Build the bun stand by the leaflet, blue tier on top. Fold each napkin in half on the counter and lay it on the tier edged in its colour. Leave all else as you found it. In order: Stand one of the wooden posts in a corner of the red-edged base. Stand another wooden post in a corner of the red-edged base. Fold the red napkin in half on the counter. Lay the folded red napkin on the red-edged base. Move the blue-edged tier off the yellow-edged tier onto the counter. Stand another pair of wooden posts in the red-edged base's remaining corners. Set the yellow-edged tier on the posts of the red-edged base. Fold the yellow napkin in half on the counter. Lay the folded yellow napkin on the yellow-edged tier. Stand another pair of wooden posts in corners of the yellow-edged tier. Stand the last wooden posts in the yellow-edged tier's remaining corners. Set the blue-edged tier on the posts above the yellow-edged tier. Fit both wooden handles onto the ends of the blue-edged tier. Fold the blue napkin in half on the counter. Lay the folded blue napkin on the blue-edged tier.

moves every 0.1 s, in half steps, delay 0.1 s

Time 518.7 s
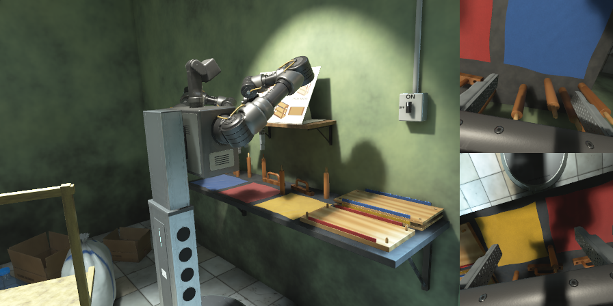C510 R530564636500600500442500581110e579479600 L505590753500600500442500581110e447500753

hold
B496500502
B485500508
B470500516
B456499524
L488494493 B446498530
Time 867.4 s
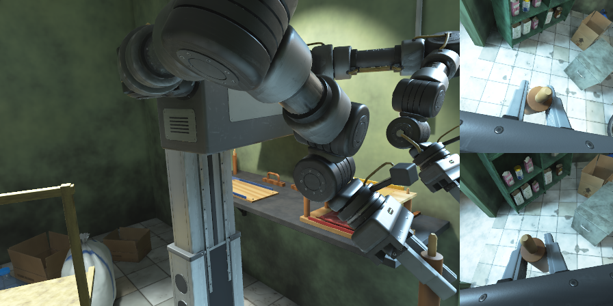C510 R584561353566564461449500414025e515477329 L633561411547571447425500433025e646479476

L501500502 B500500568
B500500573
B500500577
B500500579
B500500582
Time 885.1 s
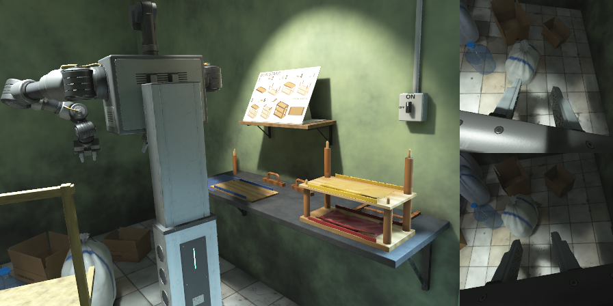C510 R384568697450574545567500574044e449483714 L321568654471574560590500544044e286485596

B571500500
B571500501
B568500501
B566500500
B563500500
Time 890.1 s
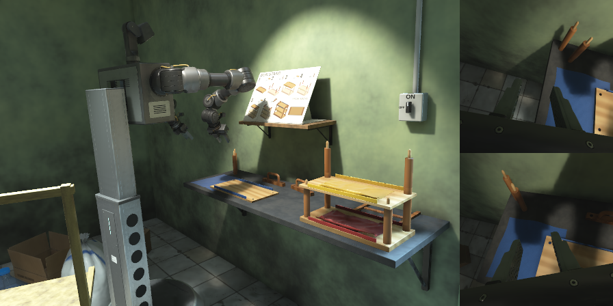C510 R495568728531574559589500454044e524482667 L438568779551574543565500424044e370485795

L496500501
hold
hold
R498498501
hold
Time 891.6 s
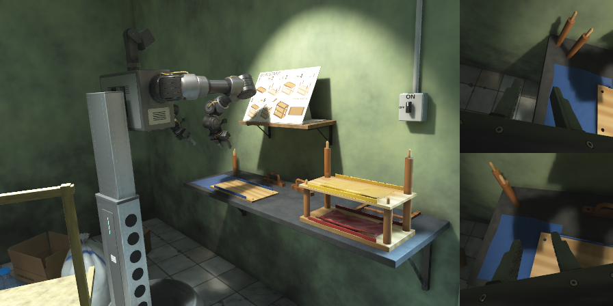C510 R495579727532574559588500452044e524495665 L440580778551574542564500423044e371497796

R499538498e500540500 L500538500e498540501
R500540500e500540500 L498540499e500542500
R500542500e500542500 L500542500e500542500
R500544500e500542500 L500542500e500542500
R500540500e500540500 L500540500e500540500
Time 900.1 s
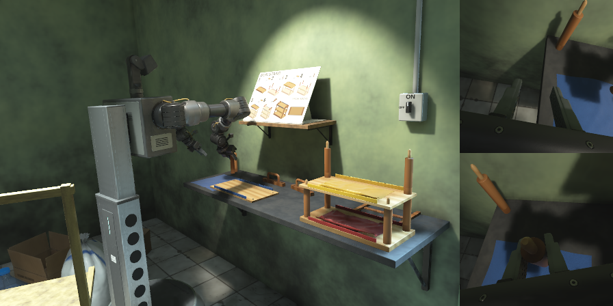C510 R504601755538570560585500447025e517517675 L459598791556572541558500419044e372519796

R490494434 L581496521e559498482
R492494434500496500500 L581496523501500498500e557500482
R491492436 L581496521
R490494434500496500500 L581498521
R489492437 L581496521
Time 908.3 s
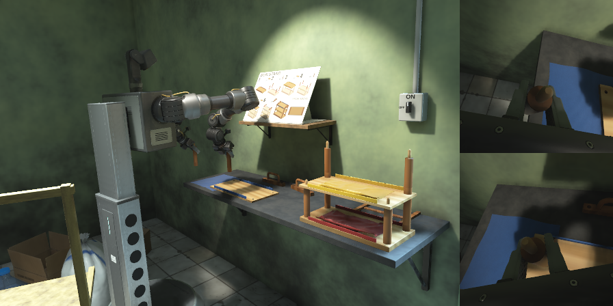C510 R500588727534570562588500452025e526503662 L447587776556571543561500420025e376509794

R500448500e500448500 L500448500e502450499
R500452500e500452500 L500454500e500454500
R500456500e500454500 L500456500e500454500
R499454498e500454500 L500454500e500454500
R499454498e500456500 L500454500e500454500
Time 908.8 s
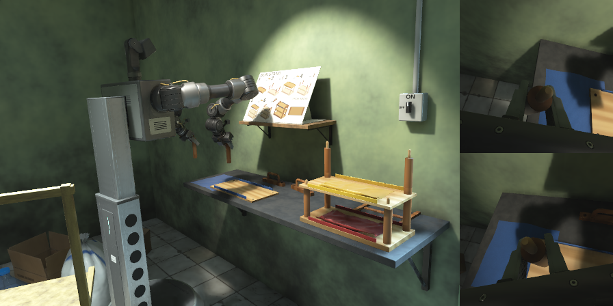C510 R500575727534571562588500452025e526490662 L447575776556571543561500420025e376496794

R500456500e500458500 L500456500e500458500
R500460500e500460500 L499460498e500460500
R500456500e500456500 L500458500e500456500
R500454500e500454500 L500454500e500454500
R500458500e500458500 L500458500e498458501
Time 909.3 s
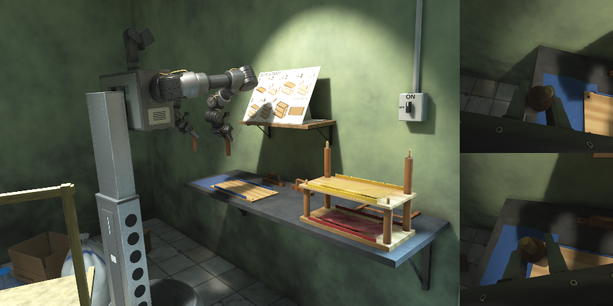C510 R500564727534570562588500452025e526479662 L447564776556571543561500420025e376485794

R499470498e501470498 L498470499e496470501
R499484498 L498484501
L500494500
hold
hold
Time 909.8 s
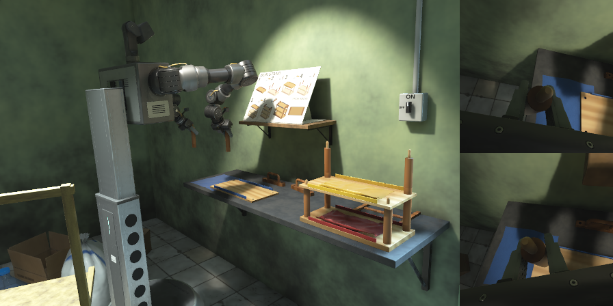C510 R500560726534570562588500452025e526475662 L447560776556571543561500420025e376481794

hold
hold
B500500499
B500500496
B500500490
B500500484
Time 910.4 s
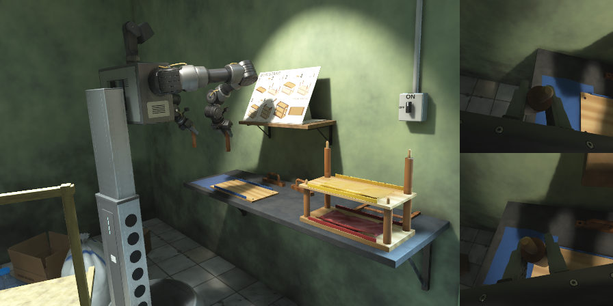C510 R501560726535570562587500451025e527475660 L448560776557571542560500420025e378481794

B500500478
L501498498 B500500472
L501498498 B500500465
B500500460
R501500498 L501500498 B500500455
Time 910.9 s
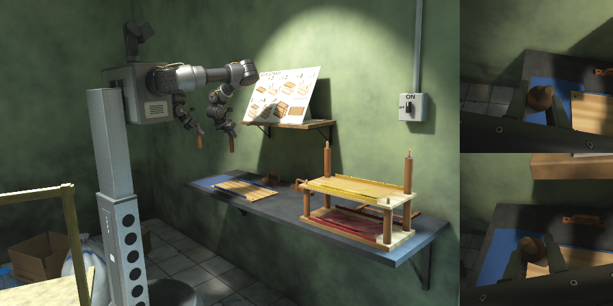C510 R508560714541570558582500443025e527475644 L460560769561571536552500414025e395481794

B500500450
B500500445
R499498498 B500500440
L501498498 B500500436
R499498498 B500500432
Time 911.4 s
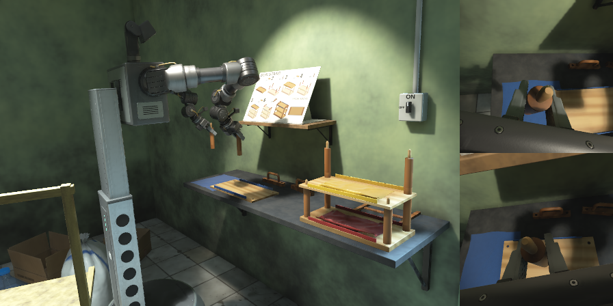C510 R519560687551571549569500428025e523475614 L483560751567571524534500406025e425481788

B500500427
B500500424
B500500422
B500500419
B500500416
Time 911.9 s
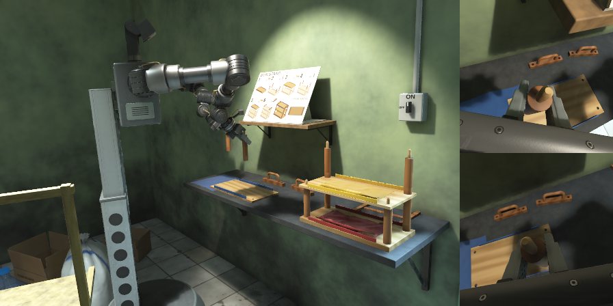C510 R525560649563571533546500411025e509475576 L508560719571571505507500400025e463481771

B500500416
R498500499 B500500414
B500500413
B500500413
B500500412
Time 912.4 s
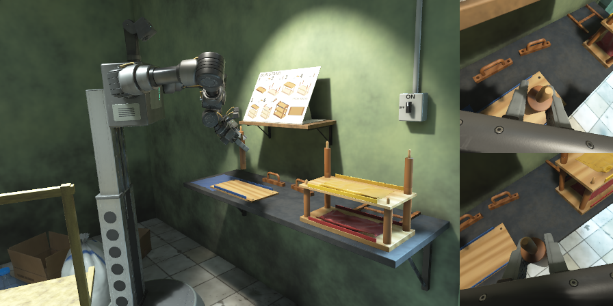C510 R518560604570570512516500401025e480475540 L525560677568571482475500403025e498481740

B500500413
B500500413
B500500414
B500500417
B500500419
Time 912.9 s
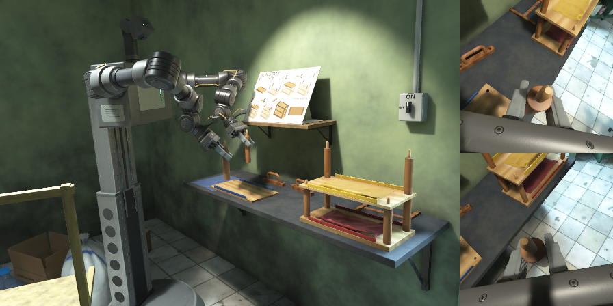C510 R496560561570571487482500402025e442475516 L526560627558571460443500418025e521481699

B500500421
B500500424
B500500427
R500498500 B500500431
B500500437
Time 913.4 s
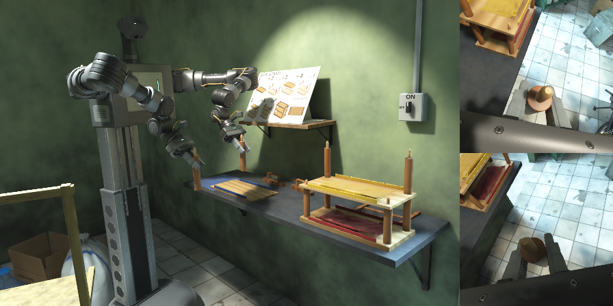C510 R470560535564570470458500409025e404475505 L517560592546571447425500434025e531481660

B500500441
B500500445
B500500450
R501500502 L501500502 B500500456
B500500461
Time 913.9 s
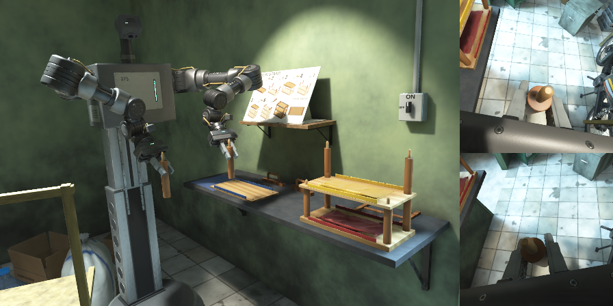C510 R446560520557570457440500420025e375475503 L503560566534571438413500451025e530481631

B500500468
B500500473
B500500479
R502498501 L501498502 B500500485
L501498504 B500500491
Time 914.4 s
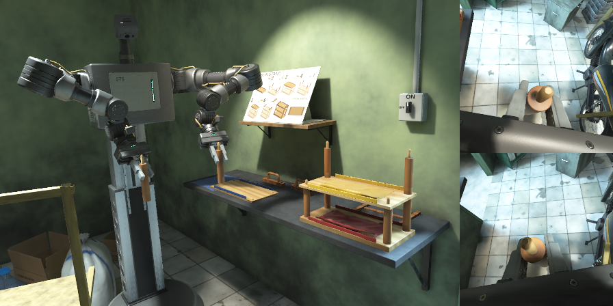C510 R432560514552570452432500427025e362475505 L494560554528571435408500461025e528481617

hold
B503500500
B508500501
B514500501
B519500500
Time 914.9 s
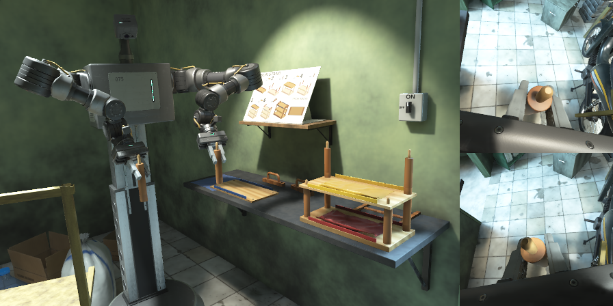C510 R432560513552570451431500427025e363475503 L494559552527570434408500462025e530481614

B524500500
R501502498 B529500500
B534500500
B538500500
B543500500
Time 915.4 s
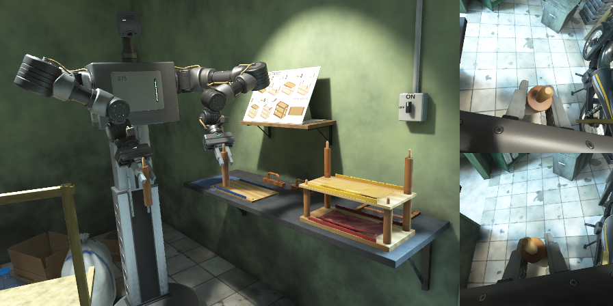C510 R440560500552570451431500427025e372475489 L502560539527571435408500462025e539481600

L501502498 B547500500
B551500500
B555500500
B559500500
B561500500
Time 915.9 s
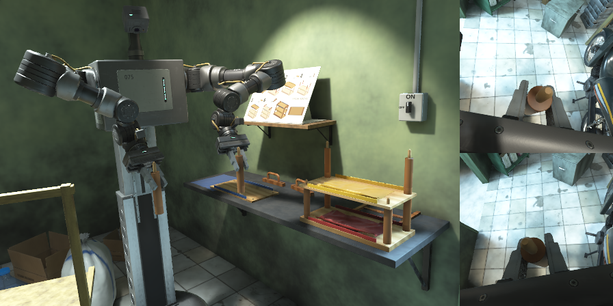C510 R457560475551570451431500427025e387475466 L518560513527571435408500462025e554481577

B563500500
B567500500
B569500500
B570500500
B571500500
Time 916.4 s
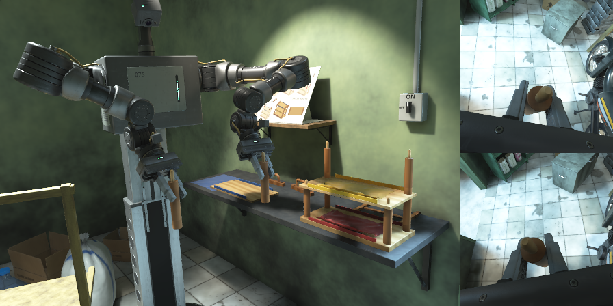C510 R474560448551570451431500427025e406475436 L535560487527571435408500462025e573481547

B572500500
B574500500
B574500500
B573500500
B572500500
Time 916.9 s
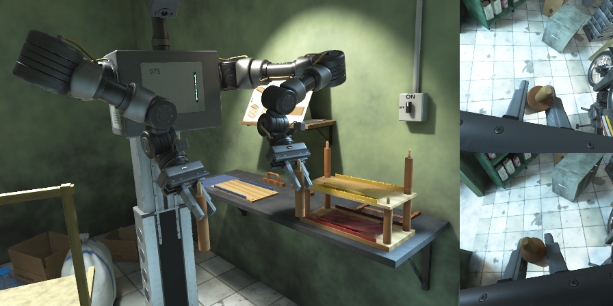C510 R495560415551570451431500427025e428475403 L556560454527571435408500462025e594481514

B571500500
B572500500
B569500500
B568500500
B565500500
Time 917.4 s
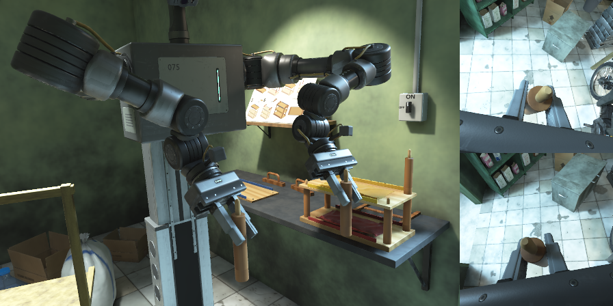C510 R515560383551571451431500427025e448475372 L577560422527571435408500462025e614481483

B562500500
B557500500
B556500500
B552500500
B548500500
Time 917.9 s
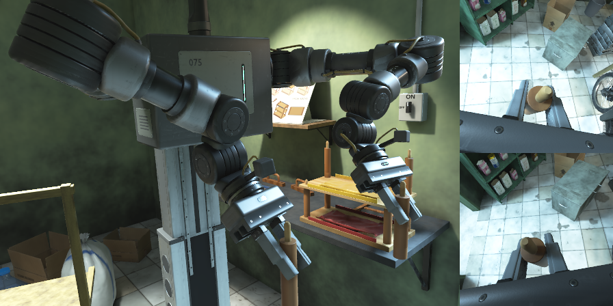C510 R532560357551570451431500427025e464475346 L594560396527571435408500462025e631481457

B543500500
B539500500
B535500500
B530500500
B525500500
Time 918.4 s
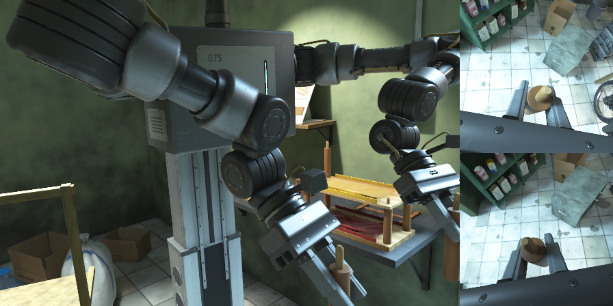C510 R544560339551571451431500427025e475475329 L605560378527571435408500462025e641481440

B520500500
B514500500
B509500500
hold
B501500503
